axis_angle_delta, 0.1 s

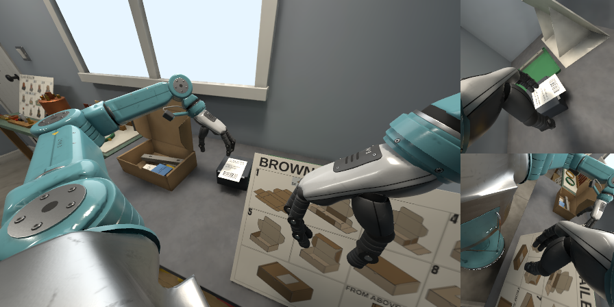R 337 62 1037, -7 -28 -96, -25 93 -26, 40, tips 15 20 125, 21 74 126, 4 75 125. L 417 448 946, 0 0 -100, -63 77 0, 78, tips 15 0 124, 21 -93 125, 4 -94 125. Base. Head 51 35. Camera 180 69 1248, 51 64 -58, 78 -62 0

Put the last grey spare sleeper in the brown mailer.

right position: 0.0 0.0 0.0; rotation: 0.62 0.77 -0.15 0.1; gripper: 4.0; thumb: 0.0 0.0 0.0; index: 0.0 0.1 0.0; middle: 0.0 0.1 0.0
left position: 4.3 -3.9 0.2; rotation: -0.10 -0.13 -0.99 3.0; gripper: 7.8; thumb: 0.0 0.0 0.0; index: 0.0 0.0 0.0; middle: 0.0 0.0 0.0
head: -0.2 0.0
